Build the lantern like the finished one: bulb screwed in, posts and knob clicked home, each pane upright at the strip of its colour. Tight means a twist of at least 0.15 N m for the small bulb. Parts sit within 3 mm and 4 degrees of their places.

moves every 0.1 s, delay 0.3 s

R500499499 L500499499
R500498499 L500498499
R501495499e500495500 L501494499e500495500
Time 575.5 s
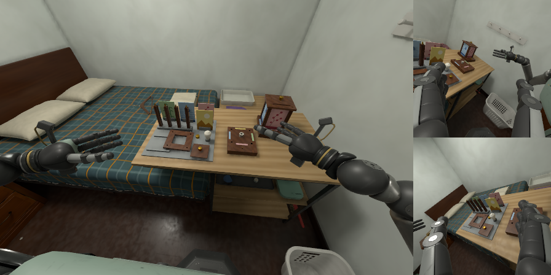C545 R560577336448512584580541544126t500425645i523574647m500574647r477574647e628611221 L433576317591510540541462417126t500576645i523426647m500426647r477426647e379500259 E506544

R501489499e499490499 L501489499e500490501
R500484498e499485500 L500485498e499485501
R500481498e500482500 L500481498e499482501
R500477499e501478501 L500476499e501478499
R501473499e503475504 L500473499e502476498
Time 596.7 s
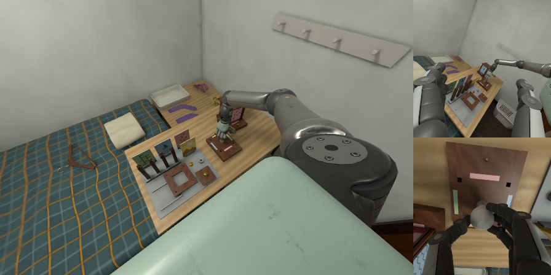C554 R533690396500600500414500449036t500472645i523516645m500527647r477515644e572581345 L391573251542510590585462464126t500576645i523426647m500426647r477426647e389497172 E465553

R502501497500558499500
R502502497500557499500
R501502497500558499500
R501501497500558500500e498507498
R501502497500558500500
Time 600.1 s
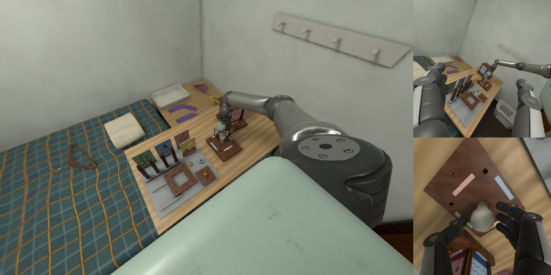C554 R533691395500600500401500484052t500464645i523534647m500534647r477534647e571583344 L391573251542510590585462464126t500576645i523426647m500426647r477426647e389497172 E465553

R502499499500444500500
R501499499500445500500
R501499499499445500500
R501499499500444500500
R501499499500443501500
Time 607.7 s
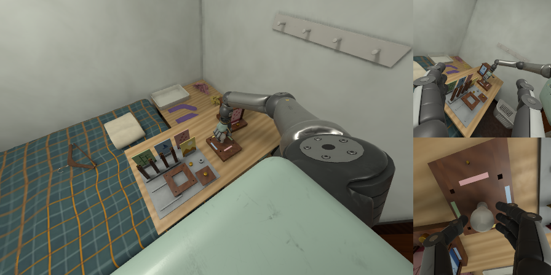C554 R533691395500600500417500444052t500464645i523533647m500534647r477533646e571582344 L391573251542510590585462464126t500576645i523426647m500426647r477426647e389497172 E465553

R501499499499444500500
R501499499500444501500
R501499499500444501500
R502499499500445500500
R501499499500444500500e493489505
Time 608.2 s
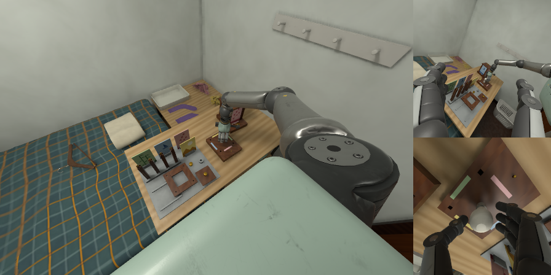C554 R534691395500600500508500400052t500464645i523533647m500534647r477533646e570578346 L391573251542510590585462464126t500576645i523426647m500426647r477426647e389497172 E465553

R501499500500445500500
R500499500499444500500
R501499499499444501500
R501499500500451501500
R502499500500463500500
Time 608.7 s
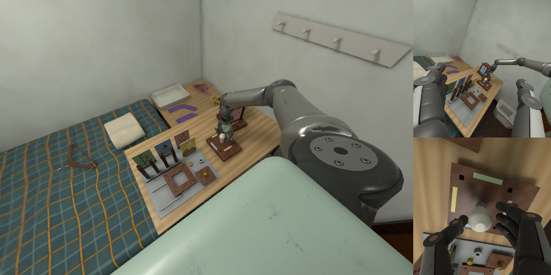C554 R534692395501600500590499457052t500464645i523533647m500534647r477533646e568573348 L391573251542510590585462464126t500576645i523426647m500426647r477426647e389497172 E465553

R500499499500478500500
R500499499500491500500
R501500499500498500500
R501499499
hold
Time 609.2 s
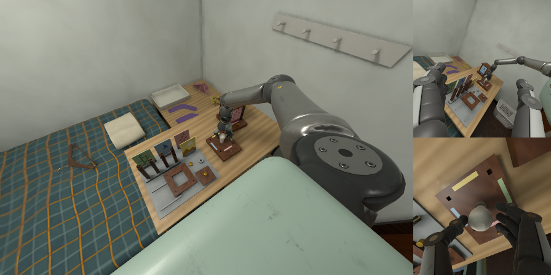C554 R534691396500600500599500514052t500464645i523533647m500534647r477533646e566570349 L391573251542510590585462464126t500576645i523426647m500426647r477426647e389497172 E465553

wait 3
R500499499
hold
hold
R500499499i500499500m500499500
R500499499500501500500t500504500i500496500m500496500r500496500
R500499499500503500500t500507500i500492500m500492500r500495500
R501500499500503500500t500510500i500495500m500494500
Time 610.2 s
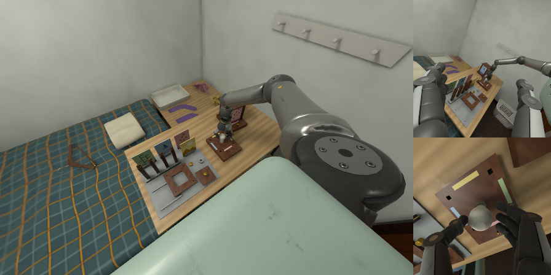C554 R534691396500600500599500514052t500464645i523533647m500534647r477533646e566570349 L391573251542510590585462464126t500576645i523426647m500426647r477426647e389497172 E465553

R501500499500504500500t500505500i500494500m500494500r500495500
R501499499500513500500t500499500i500495500m500495500r500495500
R502499499501525500500m500499500r500495500
R501500500501539500500t500505499i500499499m500498499r500499500
R501500499500550500500t500513497i500497498m500496498r500498499
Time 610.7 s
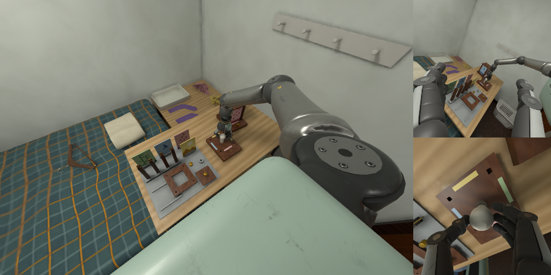C554 R534691395500600500600500503040t500469645i523525647m500527647r477526647e567571349 L391573251542510590585462464126t500576645i523426647m500426647r477426647e389497172 E465553

R500500499500554500500t500519495i500495498m500492498r500495498
R501500498500556500500t500518495i500494498m500491498
R502500498500556499500i500495499m500489498r500495499
R502500497500555499500m500488497e500507497
R502500497501556499500i500497500m500487497r500498500
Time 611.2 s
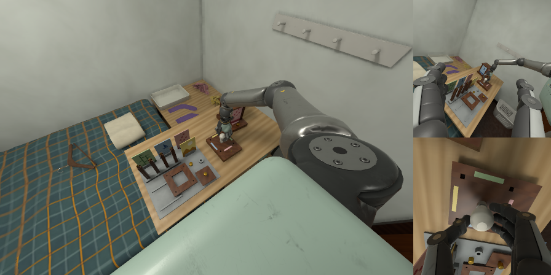C554 R533691396500600500564500423038t500472644i523520645m500528647r477521645e569575347 L391573251542510590585462464126t500576645i523426647m500426647r477426647e389497172 E465553

R501500497500555500500i500498500
R501500497500556500500t500516495
R501500497500556500500
R500500497500556499500
R500500497500555499500
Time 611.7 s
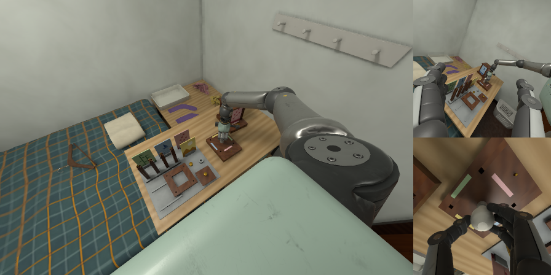C554 R533692396500600500466500406037t500473644i523517645m500528647r477518645e570580345 L392573251542510590585462464126t500576645i523426647m500426647r477426647e389497172 E465553

R499500497501555500500
R499500497501555500500
R499500497500556500500
R499500498500556500500e497506498
R499500498500556499500
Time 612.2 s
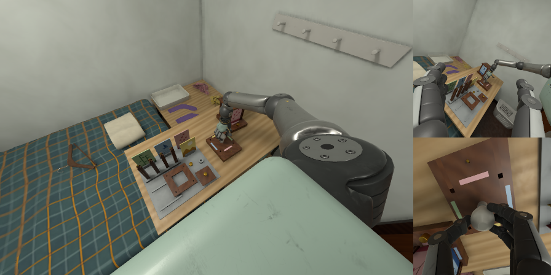C554 R534692396500600500401500483037t500473644i523518645m500528647r477518645e571585343 L391573251542510590585462464126t500576645i523426647m500426647r477426647e389497172 E465553

R499500498500556499500
R499500499500555500500
R499500499500556500500
R499500499500556499500
R499500500500554499500
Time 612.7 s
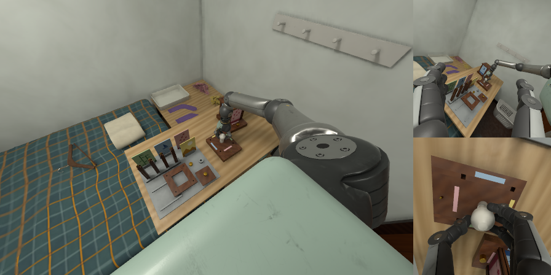C554 R534692396500600500437500577037t500473644i523518645m500528647r477518645e571589341 L391573251542510590585462464126t500576645i523426647m500426647r477426647e389497172 E465553

R500500500500543500500
R500499500501532500500
R500499500500517500500
R500500500500506500500
hold
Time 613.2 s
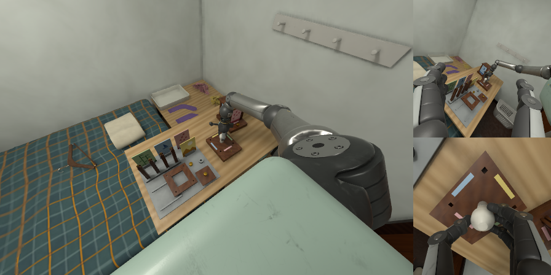C554 R534692396500600500518500598037t500473644i523518645m500528647r477518645e571593339 L391573251542510590585462464126t500576645i523426647m500426647r477426647e389497172 E465553

hold
R500499500500498500500t500511497m500489498
R500499500500496500500t500504499i500499500m500496499
R500500500499496500500t500499500i500501500m500501500
R500500500499496500500r500501500
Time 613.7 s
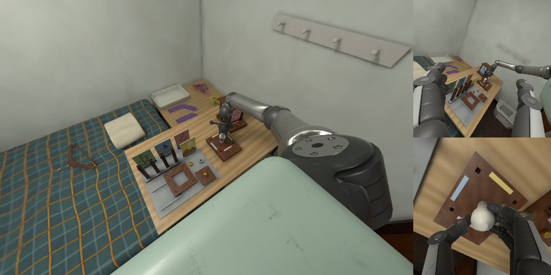C554 R533692396500600500523499597037t500473644i523518645m500528647r477518645e571594339 L391573251542510590585462464126t500576645i523426647m500426647r477426647e389497172 E465553

R500499500500489500500i500502500m500501500r500502500
R501499499500479501500t500499500m500501500
R501499499500465501500t500498500i500504500m500503500r500504500
R501499499500451500500t500493500i500510501m500506500r500511501
R501499499500446500500t500492500i500512501r500512501e497489507
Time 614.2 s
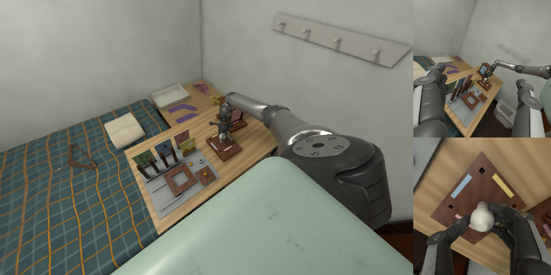C554 R533692396500600500504500600042t500471645i523519645m500530647r477520645e571593339 L391573251542510590585462464126t500576645i523426647m500426647r477426647e389497172 E465553

R501499499500444500500i500511501m500503500r500510501
R500499499500445500500t500498500m500499500r500506501
R500500498499445500500
R501499499499444501500
R501499499499444501500t500501500
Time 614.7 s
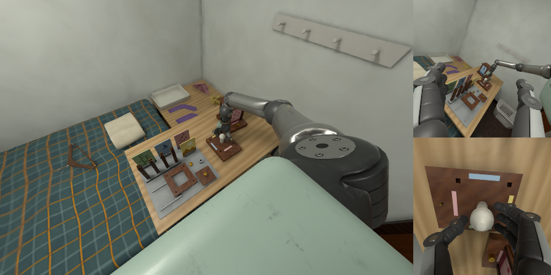C554 R533692396501600500419500558053t500464645i523532646m500535647r477532646e571588342 L391573251542510590585462464126t500576645i523426647m500426647r477426647e389497172 E465553

R501499499500444500500
R501499499500445500500
R501499498500445500500
R501499498500444501500
R501499499500444501500
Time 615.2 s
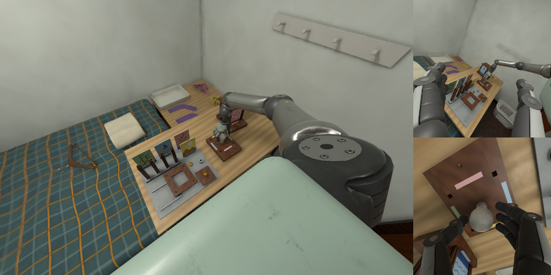C554 R533692395501600500409500459051t500464645i523533646m500534647r477533647e571584344 L391573251542510590585462464126t500576645i523426647m500426647r477426647e389497172 E465553

R501499499500444500500e495488506
R501499499500445500500
R501499500499445500500
R501499499499445500500
R501499499500445501500
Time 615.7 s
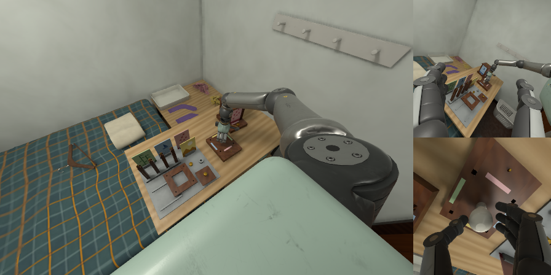C554 R533692395500600500491500400051t500464645i523533646m500534647r477533647e570578346 L391573251542510590585462464126t500576645i523426647m500426647r477426647e389497172 E465553

R501499499500444501500
R502499499500444500500
R501499500500445500500
R501499500500447500500
R500499500500456500500
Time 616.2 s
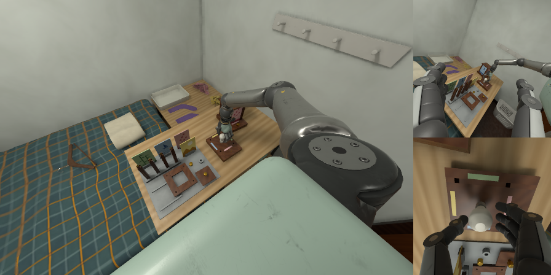C554 R534692395500600500582500443051t500464645i523533646m500533647r477533647e568574348 L391573251542510590585462464126t500576645i523426647m500426647r477426647e389497172 E465553

R501499499500469500500
R501499499499483500500
R501499499500494500500
hold
hold
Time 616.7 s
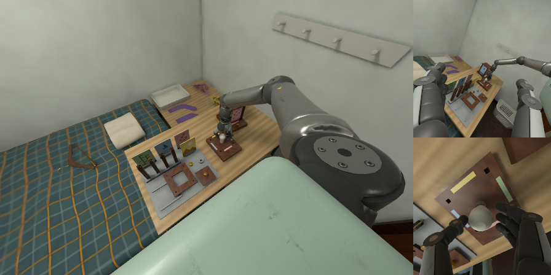C554 R534692395501600500600499509051t500464645i523533646m500534647r477533647e566571349 L391573251542510590585462464126t500576645i523426647m500426647r477426647e389497172 E465553

R500499499500502501500t500502500i500499500m500498499r500498500
R500499499500503500500t500505500i500496500m500494499r500495500
R501499499500503500500t500508500i500492501m500495500
R501499500500505500500i500496500m500495500r500495500
R501500499500513500500t500501500i500496500m500496500r500495500
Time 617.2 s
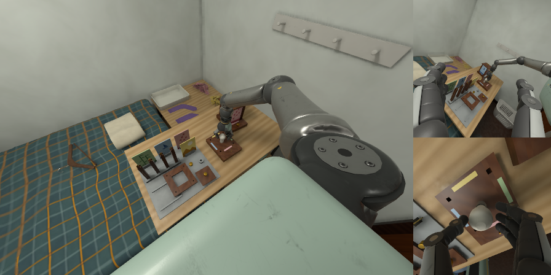C554 R534692395500600500600500508048t500466645i523532646m500532646r477532647e566571349 L391573251542510590585462464126t500576645i523426647m500426647r477426647e389497172 E465553

R501500499500524500500t500499500i500496500m500495500r500495500
R502500499500537500500t500501500i500500501m500499500r500501500
R501500499500548500500t500509498i500497499m500498499r500498499
R500500499501552500500t500517495i500495498m500495498r500495498
R500500498501553499500t500521494i500492498m500492498r500492498
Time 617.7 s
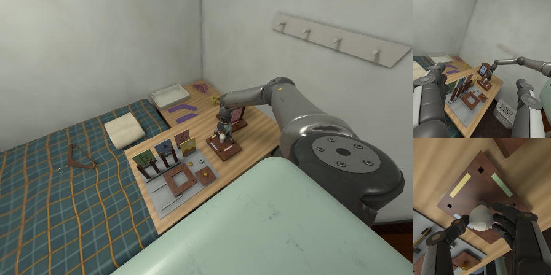C554 R534692395500600500596500472041t500468645i523525647m500527647r477525647e568573349 L391573251542510590585462464126t500576645i523426647m500426647r477426647e389497172 E465553

R501499498500554499500t500518495m500491498e499507498
R502499497500553500500t500518495i500495499m500488498r500495499
R502500497500554500500i500496499m500486497r500496499
R502499496500555500500
R501499496500553500500t500517495m500485497
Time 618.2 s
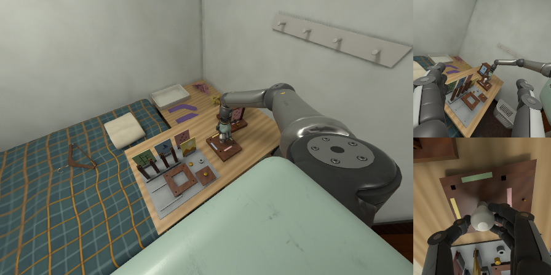C554 R533692395500600500529500404037t500473644i523519645m500528646r477519645e570577346 L392573251542510590585462464126t500576645i523426647m500426647r477426647e389497171 E465553

R501500496500553500500t500518494r500499500
R500500496500554499500
R500500497500555499500
R499500497500554500500
R499500497500553500500
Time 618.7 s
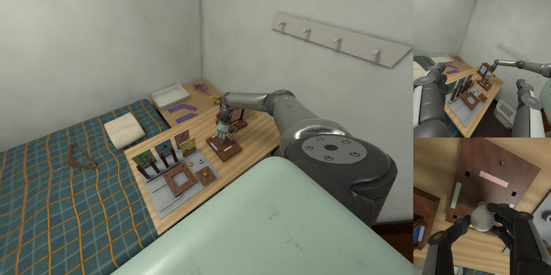C554 R533692396500600500434500425037t500473645i523518645m500528647r477517644e571582344 L392573251542510590585462464126t500576645i523426647m500426647r477426647e389497171 E465553

R499500497500553499500e497506497
R499500497500554499500
R499500498500554500500
R498500498501553500500
R498500498500553499500
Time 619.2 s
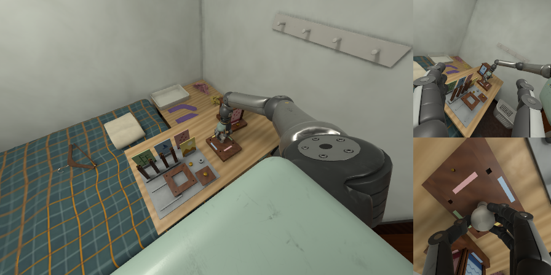C554 R534692396500600500402500517037t500473645i523518645m500528647r477517644e571586343 L391573251542510590585462464126t500576645i523426647m500426647r477426647e389497172 E465553

R499500499500553499500
R499500499500548500500
R499500499500542500500
R499500500500536500500
R499499500500531500500
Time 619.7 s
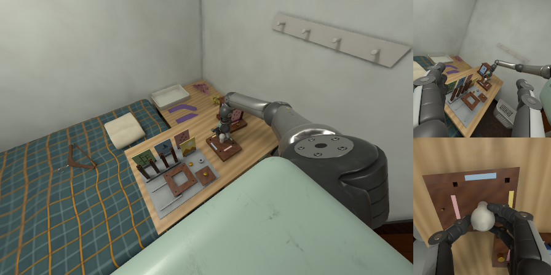C554 R534692396500600500459500591037t500473645i523518645m500528647r477517644e571591340 L391573251542510590585462464126t500576645i523426647m500426647r477426647e389497172 E465553

R499500500500527500500
R500500500500523500500
R500500500500519499500t500517495i500499500m500484496r500497499
R501500500500515499500
R501500500500509500500
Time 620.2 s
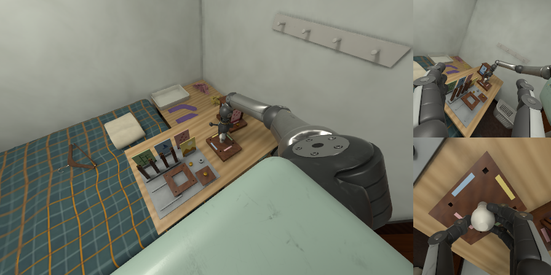C554 R533692396500600500513500599037t500474644i523516644m500529647r477519645e571594339 L391573251542510590585462464126t500576645i523426647m500426647r477426647e389497172 E465553

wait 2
Rt500515496i500502501
Rt500506500i500510503m500492499r500508503
Rt500487506i500539506m500511504r500534506
Rt500464505i500568495m500528503r500564498
R501501500t500454500i500573483m500543499r500572484
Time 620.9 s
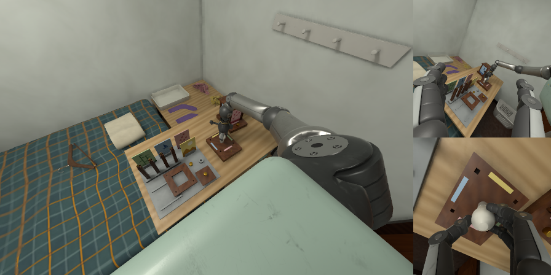C554 R533692396500600500527500596037t500474644i523517645m500529647r477518645e571594339 L391573251542510590585462464126t500576645i523426647m500426647r477426647e389497172 E465553

Rt500460496r500554479
Rt500477495i500525485m500522496
Rt500488496i500511492r500513490
Rt500493498m500503499
R501498499t500498498m500499499e499496503
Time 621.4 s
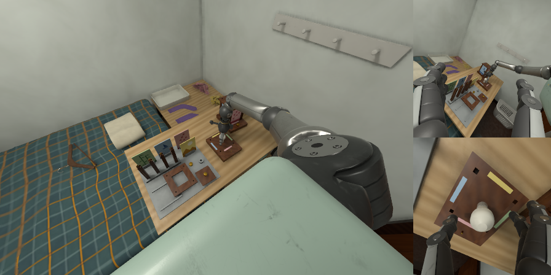C554 R533693396500600500527500596119t500432648i523595635m500569648r477595636e570594338 L391573251542510590585462464126t500576645i523426647m500426647r477426647e389497172 E465553

R501490499t500504499m500495499r500501499
R500481499500498500500t500509500m500492500
R497472498500492501500t500510499m500490500
R492466496500484501500t500510499m500490500e507484506
R485468491499475501500t500509499m500489499e503479509
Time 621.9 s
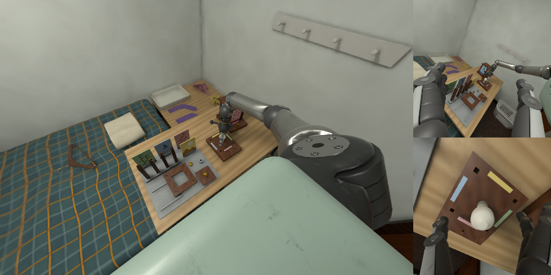C554 R534690396500600500527500596124t500428646i523603629m500570647r477603629e573592339 L391573251542510590585462464126t500576645i523426647m500426647r477426647e389497172 E465553

R479476488499469501500t500507500m500489500e498477511
R477482487499466502500t500506500m500489500e495478511
R477485487499466502500t500506500m500489500e492478511
R478487488499466502500t500507500m500488500e491481509
R480489488499467502500t500508500m500488500e491489506
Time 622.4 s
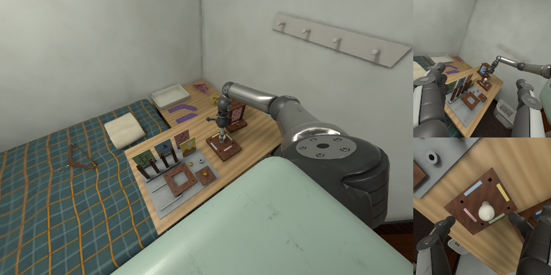C554 R525675392499600499485500599096t500441645i523603629m500554647r477603629e575581344 L391573251542510590585462464126t500576645i523426647m500426647r477426647e389497172 E465553

R479490488500466503500t500509500m500488500
R479491489500466503500t500509500m500489500
R480492489500467503500t500509500m500495500e489492505
R480492489500466503500t500509500m500496500e488488506
R481493489501467503500t500509500e488492505
